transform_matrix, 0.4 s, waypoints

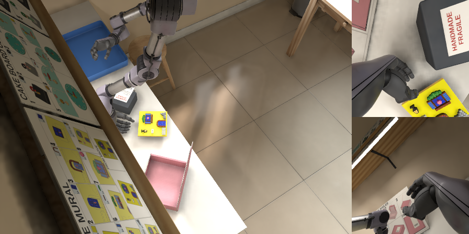R 355 -30 240, 4 100 -6, 95 -2 31, 30, tips 15 25 125, 22 69 125, 5 69 125, -13 70 122, -33 71 109. L 234 261 40, -86 8 -50, -50 5 87, 30, tips 15 -24 125, 22 -69 126, 5 -69 125, -13 -70 122, -33 -71 109. Base. Camera 104 1118 1566, -6 -50 -87, -100 9 2
right matrix: -0.308 0.950 0.042 0.355 0.069 -0.021 0.997 -0.030 0.949 0.310 -0.059 0.240; gripper: 0.030; thumb: 0.015 0.025 0.125; index: 0.022 0.069 0.125; middle: 0.005 0.069 0.125; ring: -0.013 0.070 0.122; little: -0.033 0.071 0.109
left matrix: -0.093 -0.499 -0.862 0.234 -0.996 0.045 0.082 0.261 -0.002 0.866 -0.501 0.040; gripper: 0.030; thumb: 0.015 -0.024 0.125; index: 0.022 -0.069 0.126; middle: 0.005 -0.069 0.125; ring: -0.013 -0.070 0.122; little: -0.033 -0.071 0.109
base: 0.000 0.000 0.000

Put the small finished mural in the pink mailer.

right matrix: -0.308 0.950 0.042 0.355 0.069 -0.022 0.997 -0.030 0.949 0.311 -0.059 0.240; thumb: 0.015 0.024 0.125; middle: 0.005 0.070 0.125
left matrix: -0.094 -0.499 -0.862 0.175 -0.996 0.045 0.082 0.266 -0.002 0.866 -0.501 0.035; thumb: 0.015 -0.026 0.125; index: 0.022 -0.068 0.126; middle: 0.005 -0.070 0.125; ring: -0.013 -0.069 0.122; little: -0.033 -0.069 0.109
